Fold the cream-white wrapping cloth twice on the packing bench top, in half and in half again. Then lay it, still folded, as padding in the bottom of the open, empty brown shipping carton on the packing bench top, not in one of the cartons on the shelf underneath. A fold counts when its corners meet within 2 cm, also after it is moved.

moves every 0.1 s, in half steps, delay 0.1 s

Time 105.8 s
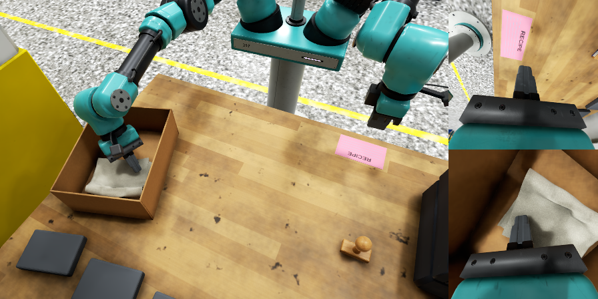C555 R431663350531586459420500440000 L583633357500600500461500408000

R498502490500510500500
R500500491500510500500
R500502491500510500500
hold
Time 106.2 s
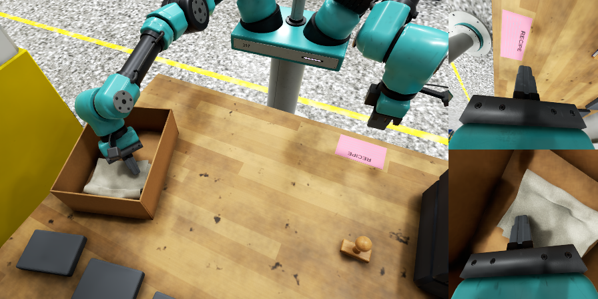C555 R431663348528586457416500446000 L583633357500600500461500408000

hold
hold
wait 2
R499494497498504499500
R499486493496510498500
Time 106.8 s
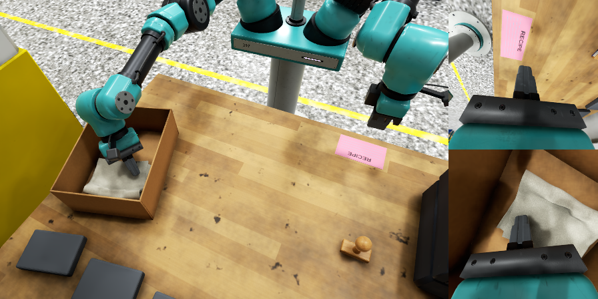C555 R431664348527586456414500449000 L583633357500600500461500408000

R498484490496516500500
R498486490496522500500
R499492488494528499500
R497496488492532498500
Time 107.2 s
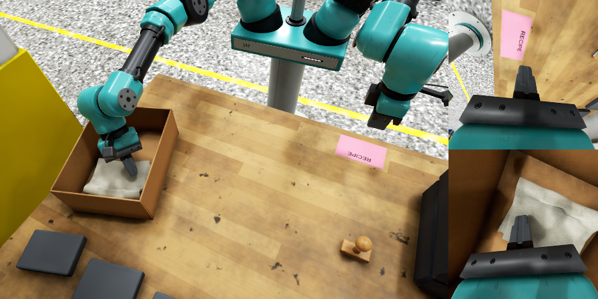C555 R430661346522584451409500459000 L583633357500600500461500408000

R497498488492532498500
R497498488492532498500
R496500489492534498500
R495502496492534498500
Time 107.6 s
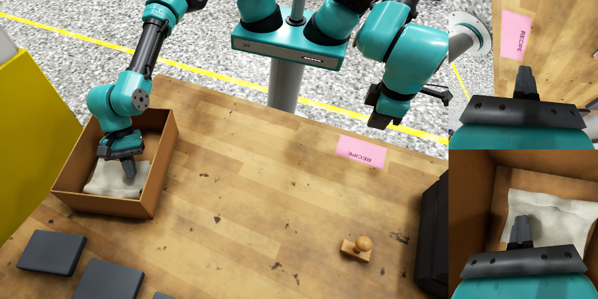C555 R430660343510581442402499482000 L583633357500600500461500408000

R496502498493534501500
R496502500495534502500
R497504501495530502500
R496502505493528501500
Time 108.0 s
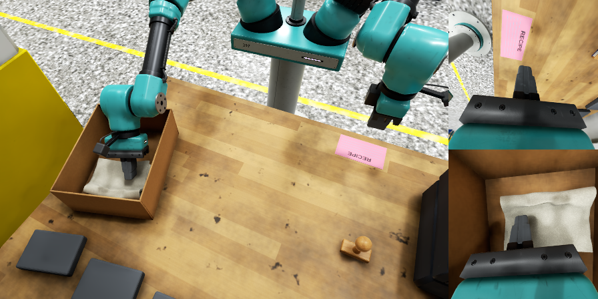C555 R429661343495578438400499507000 L583633357500600500461500408000

R496504505494526499500
R496502503496524500500
R499502502496522500500
R501502503496518500500
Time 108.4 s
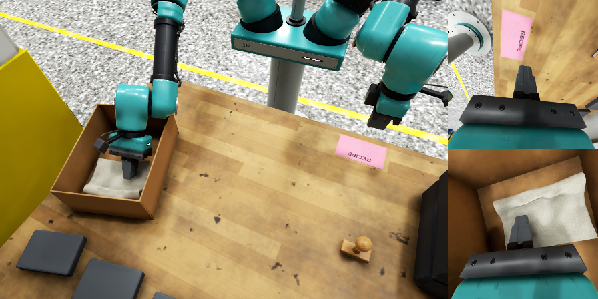C555 R428661343482576437404500526000 L583633357500600500461500408000

R499502502497510501500
hold
R499518502
hold
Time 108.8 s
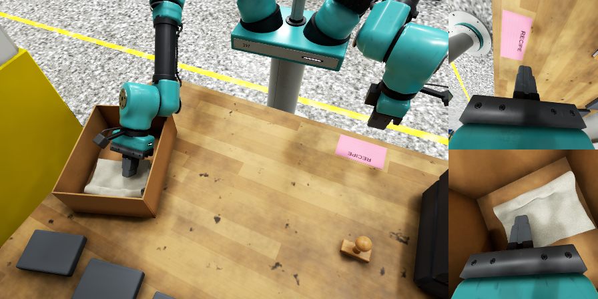C555 R428659343476573436406500534000 L583633358500600500461500408000

hold
R499510502505498498500
R499502502508494497500
R504486497507492499500
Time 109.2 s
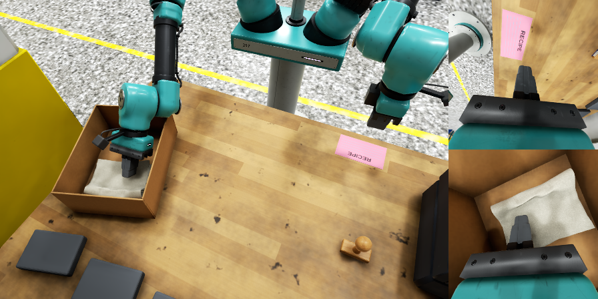C555 R428661344478575438406500533000 L583633357500600500461500408000

R504478495505488498500
R512492495505478498500
R514500494505470498500
R516506494505468498500
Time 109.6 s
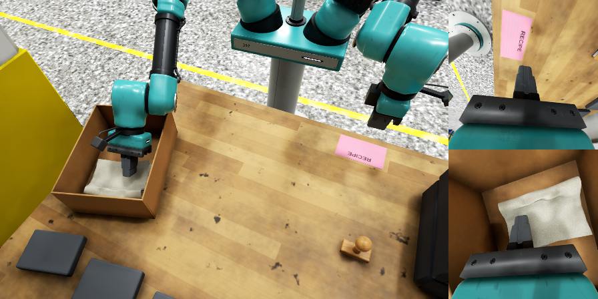C555 R430658343487578439402500521000 L583633357500600500461500408000

R516508494504466500500
R515514496502468501500
R514520498500472500500
R510518503500478500500
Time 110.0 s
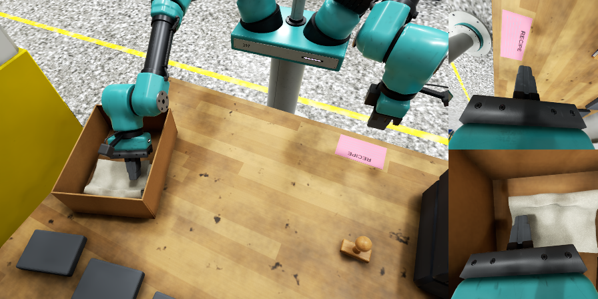C555 R433660342501579439400500497000 L583633357500600500461500408000

R507516504500482500500
R504510502500490500500
hold
hold
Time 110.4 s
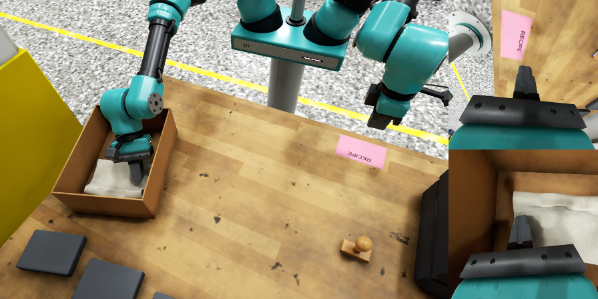C555 R434663342508579439401500487000 L583633357500600500461500408000

hold
R499492502504490500500
R498482504508480502500
R497478505510476503500
R499478506510476503500
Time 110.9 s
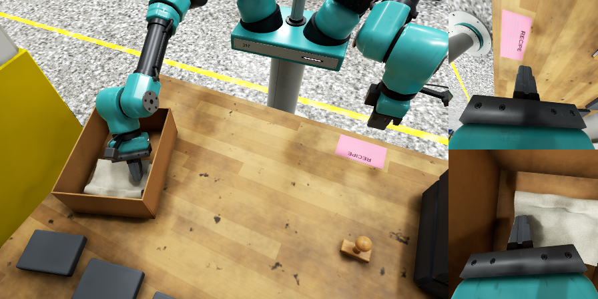C555 R434661343512581442402500480000 L583633357500600500461500408000

R500486509508472506500
R501490512508468511510
R501496512506468514507
R503498512506468516505
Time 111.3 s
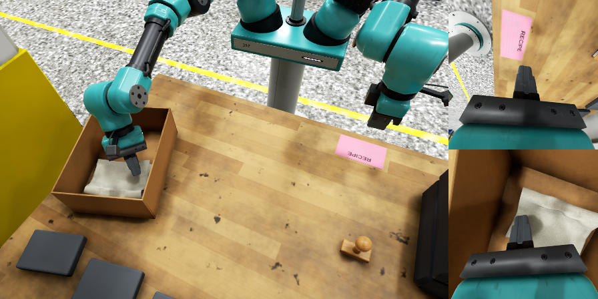C555 R434657345519585451409497459003 L583633357500600500461500408000

R502498514506468516500
R502498514506468514503
R502498514505468513500
R502500514504468515503
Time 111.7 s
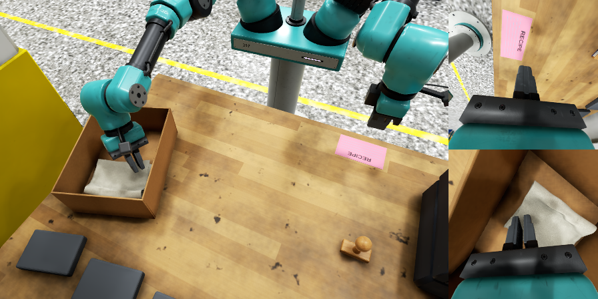C555 R434657347519589459422489438007 L583633357500600500461500408000

R499498515506466516500
R499498515506466516500
R499500515506468516500
R502500514506468514504
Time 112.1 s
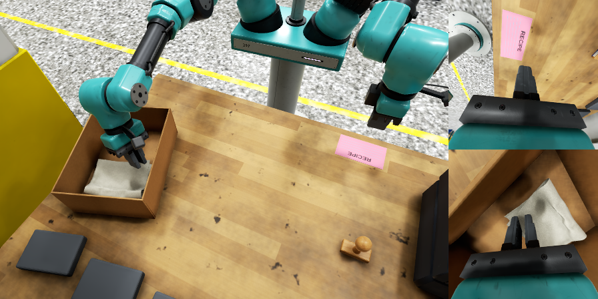C555 R434657351518593467442483421010 L583633357500600500461500408000

R502498514506468514500
R500498513504468515503
R498498513504466515500
R500500509505466513504
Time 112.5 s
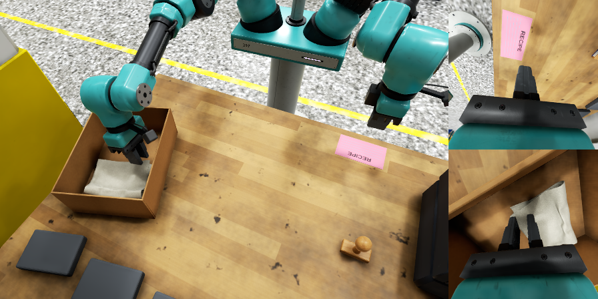C555 R435656354514596475465481408017 L583633357500600500461500408000

R500500504503466512500
R500500504500466513505
R499500502500466513500
R499500502501468512504
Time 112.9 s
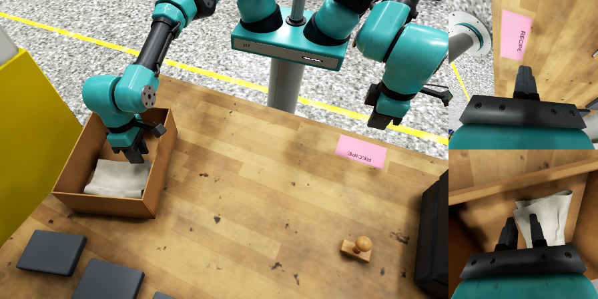C555 R434657355510597480492480402026 L583633357500600500461500408000

R499502502501466512500
R497500501501466512505
R497502501501466512500
R499502502501466512504
